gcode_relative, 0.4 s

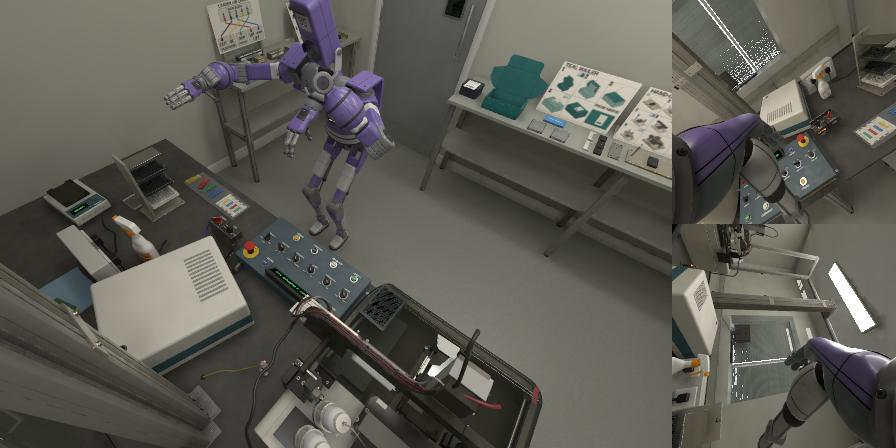R 665 -282 1198, 92 -18 -34, 35 77 53, 96, tips 15 -12 123, 21 106 124, 4 106 125, -13 107 122. L 485 217 1179, 0 0 -100, -100 0 0, 96, tips 15 12 123, 21 -106 124, 4 -106 125, -13 -107 122. Base. Camera 1138 894 1855, -52 -38 -77, -64 76 5

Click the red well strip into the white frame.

T1 G91 G1 X-29.3 Y-42.3 Z-79.5 A19.3 B29.7 C-9.9 S96.0
